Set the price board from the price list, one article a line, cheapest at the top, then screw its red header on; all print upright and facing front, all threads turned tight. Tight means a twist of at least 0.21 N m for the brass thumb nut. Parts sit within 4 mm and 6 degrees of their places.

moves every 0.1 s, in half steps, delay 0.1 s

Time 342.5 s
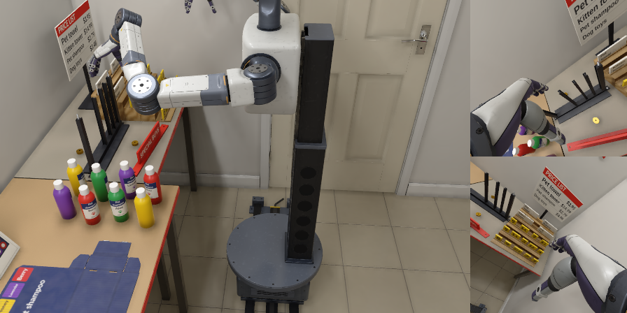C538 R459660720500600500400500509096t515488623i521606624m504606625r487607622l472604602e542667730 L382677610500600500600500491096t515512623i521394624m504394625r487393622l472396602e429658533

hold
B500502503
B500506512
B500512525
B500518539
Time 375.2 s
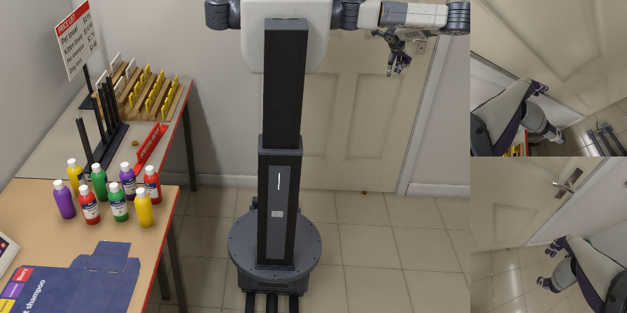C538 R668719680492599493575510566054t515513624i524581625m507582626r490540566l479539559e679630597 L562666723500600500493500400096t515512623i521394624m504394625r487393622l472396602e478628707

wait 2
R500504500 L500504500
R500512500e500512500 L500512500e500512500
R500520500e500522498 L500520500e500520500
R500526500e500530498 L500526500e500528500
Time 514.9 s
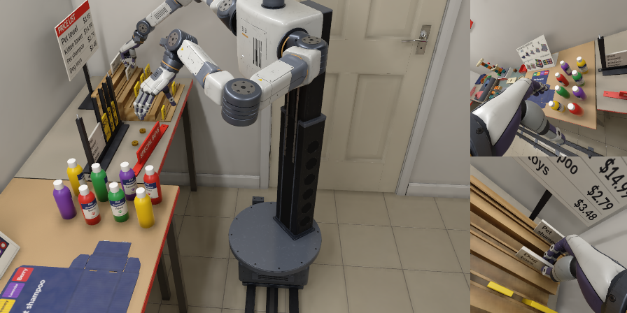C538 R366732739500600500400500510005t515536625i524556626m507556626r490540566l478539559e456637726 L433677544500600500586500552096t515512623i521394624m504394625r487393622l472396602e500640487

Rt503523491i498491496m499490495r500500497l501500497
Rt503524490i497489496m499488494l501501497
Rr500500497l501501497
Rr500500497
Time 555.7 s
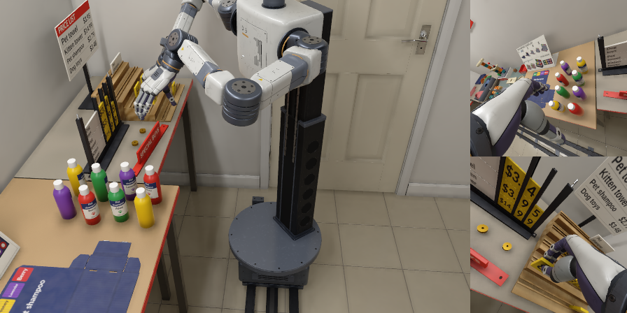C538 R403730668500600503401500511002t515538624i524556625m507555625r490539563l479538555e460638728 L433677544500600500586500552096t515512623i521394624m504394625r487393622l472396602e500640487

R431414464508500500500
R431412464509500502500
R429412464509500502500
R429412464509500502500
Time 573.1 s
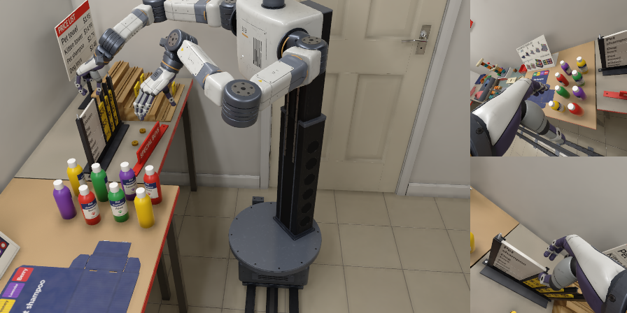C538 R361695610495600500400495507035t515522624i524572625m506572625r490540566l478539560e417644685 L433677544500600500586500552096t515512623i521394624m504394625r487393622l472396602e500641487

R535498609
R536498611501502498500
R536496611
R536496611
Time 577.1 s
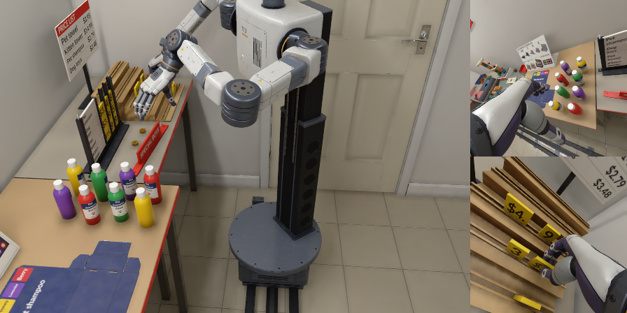C538 R400747730500600500400500510008t515533624i524557625m506555625r490540566l478539560e483642735 L433677544500600500586500552096t515512623i521394624m504394625r487393622l472396602e500641487

Rt500499500i500495500m500500499
R500502500t500504499i499498499m500498499
Rt501514496i498496498m500494497r500500498l500500498
Rt502522492i498493496m499490495r500500497l501500497
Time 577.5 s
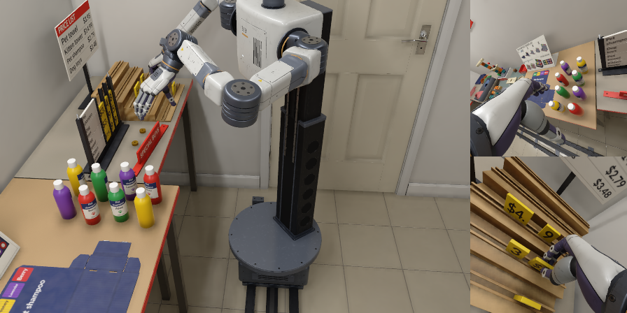C538 R400747729500600500400500510005t515534624i524554625m506554625r490540566l478539560e483642735 L433677544500600500586500552096t515512623i521394624m504394625r487393622l472396602e500641487

Rt503523491i498490496m499489494r500500497
Rl501499497
Ri498490496
Rl501499498
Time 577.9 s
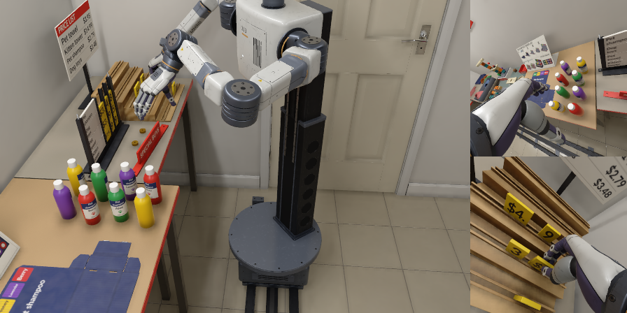C538 R400747730500600500400500510003t515536624i523554625m506554625r490540562l479538556e483642735 L433677544500600500586500552096t515512623i521394624m504394625r487393622l472396602e500641487

hold
hold
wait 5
R500470500
R500440498
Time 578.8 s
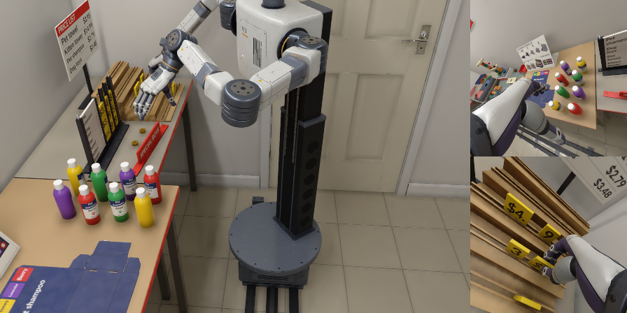C538 R400747730500600500400500510003t515536624i524554625m506554625r490540562l480538555e483642735 L433677544500600500586500552096t515512623i521394624m504394625r487393622l472396602e500641487

R497412488
R491404473
R480416445
R469434419502500500500e506504500
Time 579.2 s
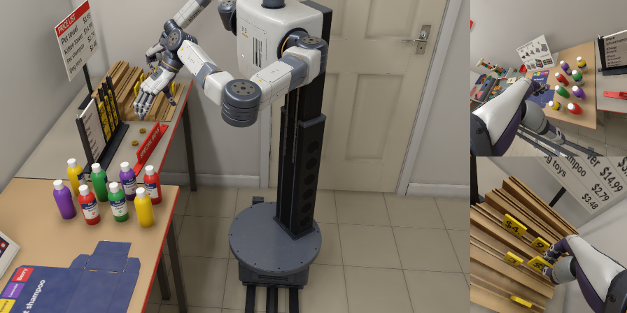C538 R399730726500600500400500510003t515536624i524554625m506554625r490540562l480538555e485630734 L433677544500600500586500552096t515512623i521394624m504394625r487393622l472396602e500641487

R462446404
R462450404504502501500
R461450403
R464448404504500501500
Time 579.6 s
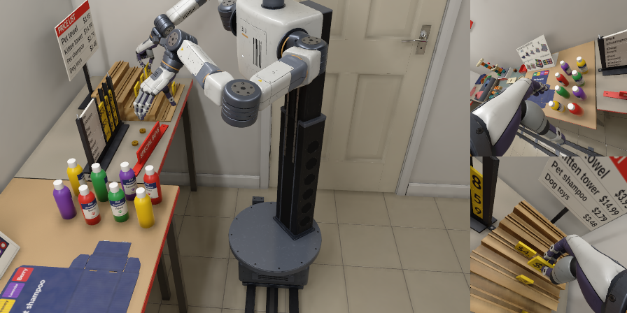C538 R392719708500600503401500510003t515536624i524554625m506554625r490540562l480538555e484632734 L433677544500600500586500552096t515512623i521394624m504394625r487393622l472396602e500641487

R463448402
R464450404502500501500
R463450402502500501500
R463448402504500501500
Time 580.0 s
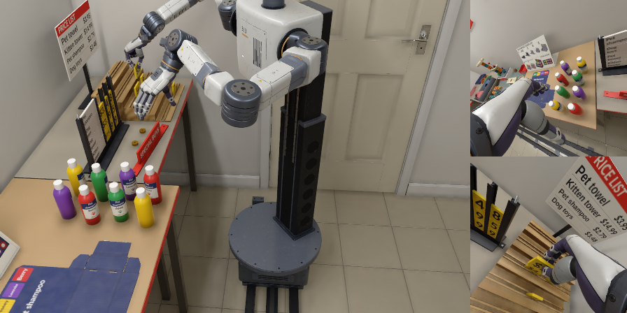C538 R384709689499600505401499510003t515536624i524554625m506554625r490540562l480538555e474635733 L433677544500600500586500552096t515512623i521394624m504394625r487393622l472396602e500641487

R463448402
R464448404504500499500
R463450402
R463452402504500499500
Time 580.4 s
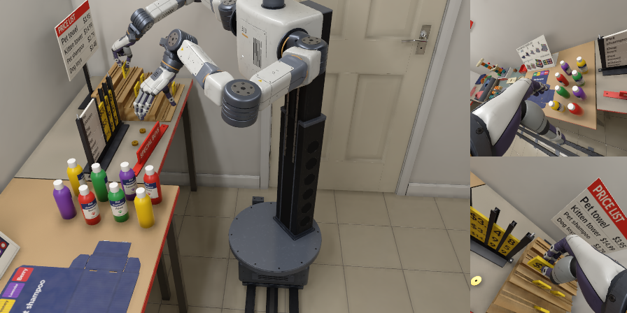C538 R377698670499600507401498510002t515536624i524554625m506554625r490540562l480538555e459638727 L433677544500600500586500552096t515512623i521394624m504394625r487393622l472396602e500641487

R461456401504500501500
R460462399
R459476395502500501500e411508425
R461490392504500501500e413502417
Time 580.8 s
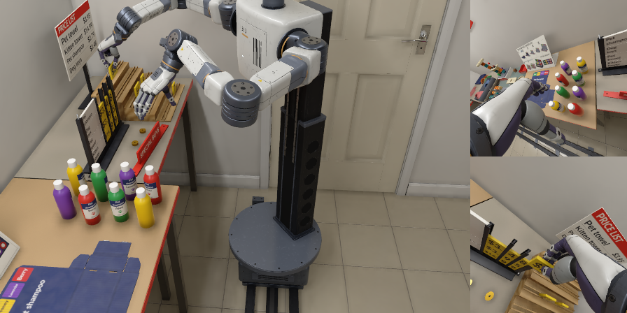C538 R369690650499600509401498510002t515536624i524554625m506554625r490540562l480538555e441642716 L433677544500600500586500552096t515512623i521394624m504394625r487393622l472396602e500641487

R461496392
R461500394504500501500
R467502411
R475504432502500501500
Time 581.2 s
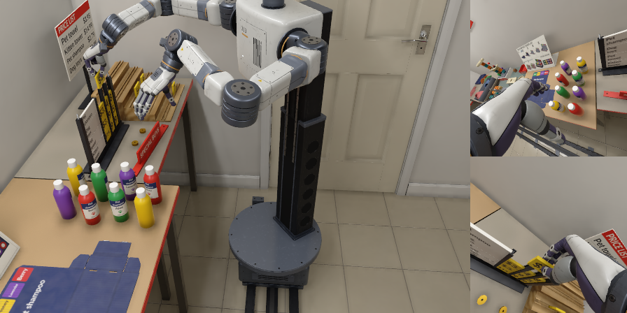C538 R362689629499599512401497510002t515536624i524554625m506554625r490540562l480538555e425643698 L433677544500600500586500552096t515512623i521394624m504394625r487393622l472396602e500641487

R486502462
hold
hold
hold
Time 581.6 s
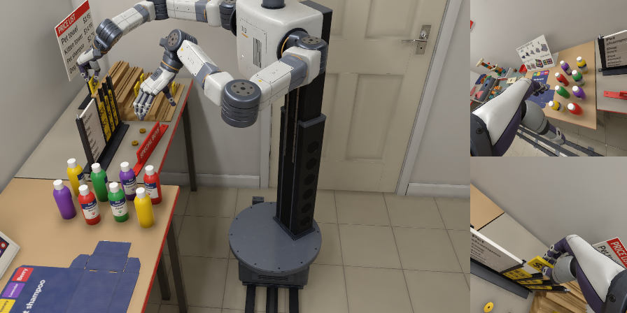C538 R359690622498599513401497510002t515536624i524554625m506554625r490540562l480538555e420644690 L433677544500600500586500552096t515512623i521394624m504394625r487393622l472396602e500641487

hold
R498506500501496498500
R496510499502494493500
R498514500
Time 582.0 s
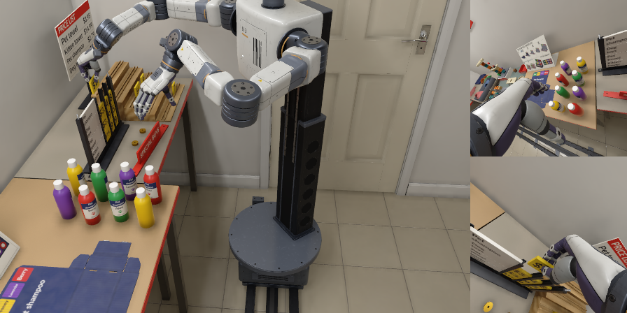C538 R359690622499599514400498509002t515536624i524554625m506554625r490540562l480538555e420644690 L433677544500600500586500552096t515512623i521394624m504394625r487393622l472396602e500641487

R500514498
R500514498500498500500
R500512498
R499508496
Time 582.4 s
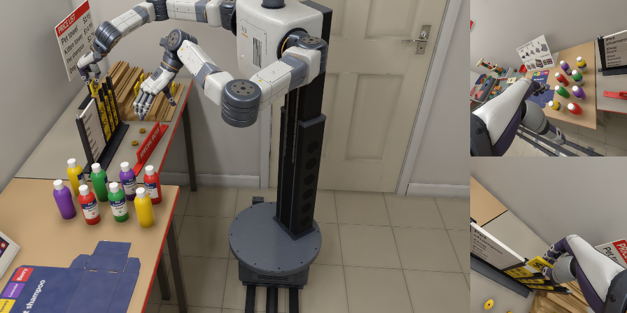C538 R359693622501599514400500507002t515536624i524554625m506554625r490540562l480538555e420645689 L433677544500600500586500552096t515512623i521394624m504394625r487393622l472396602e500641487

R500504492498500500500
R500504498492500502500
R501504506484500502500
R501508512480500501500
